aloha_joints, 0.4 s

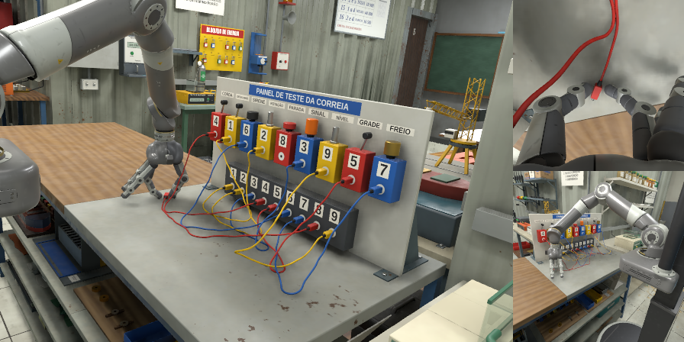R joints -6 56 33 89 -54 50 -114, 613 294 24, 6 3 -100, -92 39 -5, 20, tips 0 -23 176, 30 124 157, 0 21 177, -30 123 159. Torso joints 839. Base. Camera -18 -828 467, 65 71 -27, 75 -65 9
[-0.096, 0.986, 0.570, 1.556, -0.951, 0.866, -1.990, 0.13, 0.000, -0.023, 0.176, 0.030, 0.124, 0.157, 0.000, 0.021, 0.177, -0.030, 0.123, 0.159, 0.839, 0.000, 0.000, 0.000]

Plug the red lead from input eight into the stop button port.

[-0.100, 0.997, 0.563, 1.553, -0.955, 0.856, -1.983, 0.00, 0.000, -0.015, 0.176, 0.030, 0.124, 0.157, 0.000, 0.016, 0.178, -0.030, 0.125, 0.156, 0.838, 0.000, 0.000, 0.000]
